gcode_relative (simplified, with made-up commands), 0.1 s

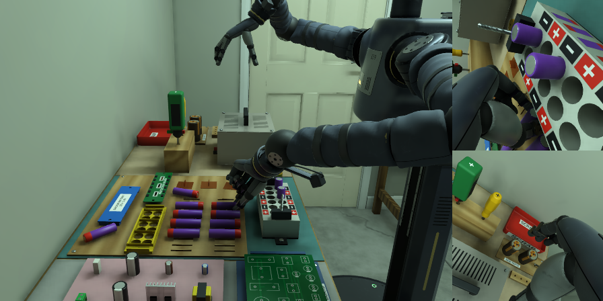R 484 -156 287, 0 0 -100, 100 0 0, 96, tips 15 -12 123, 21 106 124, 4 106 125, -13 107 122, -28 104 102. L 463 272 15, 50 3 -87, -5 100 0, 5, tips 15 -32 124, 15 -60 126, 7 -43 72, -10 -40 64, -21 -39 58. Base. Camera 443 1026 430, 6 -93 -35, -100 -6 1

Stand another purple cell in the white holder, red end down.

T2 G91 G1 X0.0 Y-0.1 Z2.4 A0.0 B0.0 C0.0 S0.0
T2 M100 (middle) 0.0 0.0 -0.9
T2 M100 (ring) 0.0 0.1 -1.1
